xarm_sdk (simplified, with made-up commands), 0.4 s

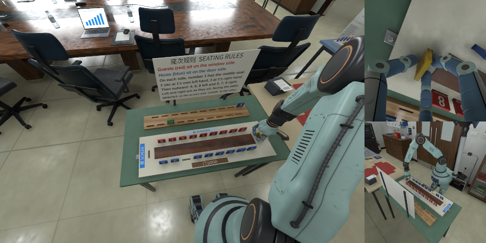R 365 -270 23, 2 -4 -100, -8 100 -4, 23, tips 0 -23 146, 15 10 146, -15 11 146. Base. Camera 43 205 719, 55 -4 -83, -7 -100 0
arm.set_servo_cartesian([365.4, -270.2, 22.7, -177.6, 0.8, -175.2])
arm.set_gripper_position(140)
arm.move_thumb(0.0, -22.7, 146.2)
arm.move_index(15.2, 9.9, 145.7)
arm.move_middle(-15.1, 10.5, 145.6)
base.move(0.0, 0.0, 0.0)

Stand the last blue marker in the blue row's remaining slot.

arm.set_servo_cartesian([368.6, -270.1, 48.3, -177.6, 0.8, -176.2])
arm.set_gripper_position(167)
arm.move_thumb(0.0, -22.6, 147.1)
arm.move_index(18.0, 10.4, 146.4)
arm.move_middle(-18.2, 11.3, 146.4)
